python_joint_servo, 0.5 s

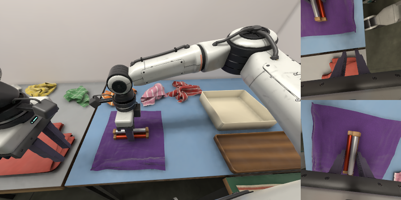R joints 104 14 -105 99 102 -77 5, 407 -10 19, -1 0 -100, 98 -22 -1, 37. L joints 135 47 -126 125 -65 74 -37, 356 200 91, 0 0 -100, -98 20 0, 28. Torso joints 211. Base. Head -15 42. Camera 151 -22 427, 72 -19 -67, -26 -97 0
right.servo_j([1.808, 0.247, -1.830, 1.732, 1.778, -1.338, 0.079])
right.gripper.move(0.037)
left.servo_j([2.358, 0.818, -2.206, 2.178, -1.139, 1.286, -0.642])
left.gripper.move(0.028)
torso.move(0.211)
base.move(0.000, 0.000, 0.000)
head.move(-0.263, 0.732)

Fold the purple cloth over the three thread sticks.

right.servo_j([1.796, 0.249, -1.833, 1.693, 1.772, -1.342, 0.040])
right.gripper.move(0.035)
head.move(-0.264, 0.732)
